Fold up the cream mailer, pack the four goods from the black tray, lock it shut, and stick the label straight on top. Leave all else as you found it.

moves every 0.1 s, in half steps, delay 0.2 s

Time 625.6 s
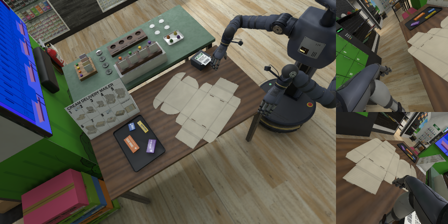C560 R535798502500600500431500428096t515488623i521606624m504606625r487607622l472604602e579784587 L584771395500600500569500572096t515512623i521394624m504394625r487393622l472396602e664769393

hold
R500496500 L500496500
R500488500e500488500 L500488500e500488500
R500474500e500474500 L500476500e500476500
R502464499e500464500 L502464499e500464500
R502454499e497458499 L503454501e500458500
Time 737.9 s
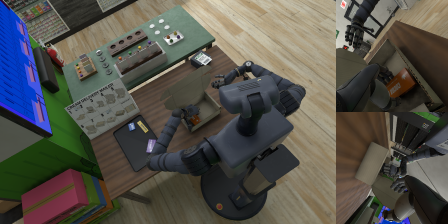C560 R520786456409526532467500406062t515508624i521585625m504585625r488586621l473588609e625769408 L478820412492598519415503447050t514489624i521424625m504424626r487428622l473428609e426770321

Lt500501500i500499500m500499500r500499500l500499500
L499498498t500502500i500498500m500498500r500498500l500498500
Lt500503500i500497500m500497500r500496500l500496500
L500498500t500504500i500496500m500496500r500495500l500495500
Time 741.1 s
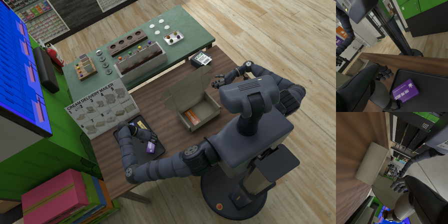C560 R521786456409526532467499406062t515508624i521585625m504585625r488586621l473588609e625769408 L405806363502600499401502516070t515495624i521411626m504411626r487411622l473409609e408744301

L498566488
L498564492
L498548496
L500528500501498502500
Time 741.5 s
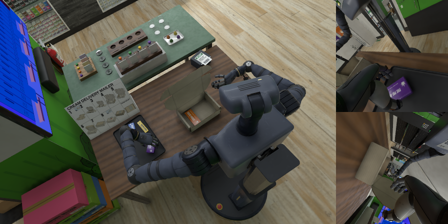C560 R520786456409526532467499406062t515508624i521585625m504585625r488586621l473588609e625769408 L405819361502600499401502516070t515495624i521411626m504411626r487411622l473409609e410748302

hold
hold
Lt500498500i500501500m500502500r500502500l500503501
Lt500496500i500503500m500505500r500505500l500506501
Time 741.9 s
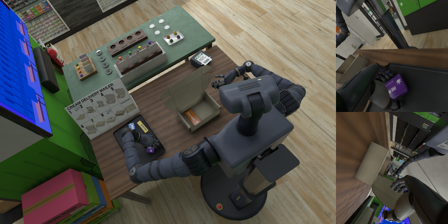C560 R521786456409526532467499406062t515508624i521585625m504585625r488586621l473588609e625769408 L405822361501600500401501515070t515495624i521411626m504411626r487411622l473409609e410750302

Lt500496500
Lt500496500i500504500m500505500r500505500l500504500
Lt500496500i500504500m500505500r500505500l500503500
Lt500496500i500504500m500506500r500505500l500503500
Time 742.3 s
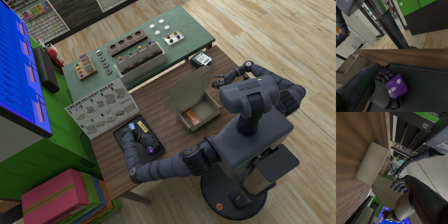C560 R520786456409526532467499406062t515508624i521585625m504585625r488586621l473588609e625769408 L405822361501600500401501515063t515492624i521414626m504415626r487415622l473415610e410750302

Lt500496500i500504500m500506500r500505500l500503500
Lt500496500i500504500m500506500r500505500l500503500
Lt500501500i500505500m500501500r500505500l500503500
Li500505500m500500499r500500499l500503500
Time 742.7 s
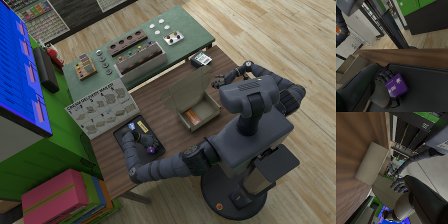C560 R521786456409526532467499406062t515508624i521585625m504585625r488586621l473588609e625769408 L405822361501600500401501515054t515489625i521419626m504421626r487421622l473419610e410750302

Li500505500r500499500l500503500
L500496500t500497500i500501500m501502500r500501500l500505500
L500488500t500489499i500504499m501504499r500501500
L500474500t501482498i500507498m500505499r500502500
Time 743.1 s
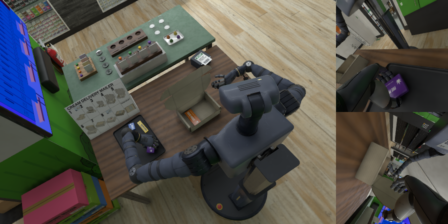C560 R521786456409526532467499406062t515508624i521585625m504585625r488586621l473588609e625769408 L405822361501600500401501515054t515491625i521423626m504422625r487422622l473423610e410750302

L500460500t501481498i500509499m500505499r500503500
L500468500t501481498i499510499m500507499
L500486500i499511499l500501500
L500498500r501503499
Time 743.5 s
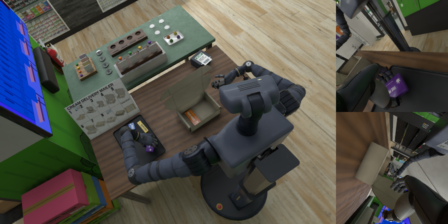C560 R521786456409526532467499406062t515508624i521585625m504585625r488586621l473588609e625769408 L405815361501600500401501515050t516488624i521423626m504423625r487424622l473427610e409747300

hold
hold
hold
L521472505
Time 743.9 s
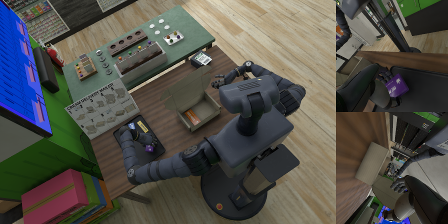C560 R520786456409526532467499406062t515508624i521585625m504585625r488586621l473588609e625769408 L405815361501600500401501515050t516488624i521423626m504424626r488424621l473427610e409747300

L545444512
L572428525500496500500e491476487
L593426539500490500500
L607448557499482498500
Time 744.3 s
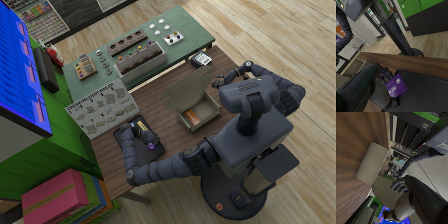C560 R520786456409526532467499406062t515508624i521585625m504585625r488586621l473588609e625769408 L411807363501600500401501514050t516488625i521423626m504424626r488424621l473427610e409745298

L615476573499476498500t499481497i500510498r500502500
L617490581502472499500
L617492581502470499500
L619492580502470499500e516530564
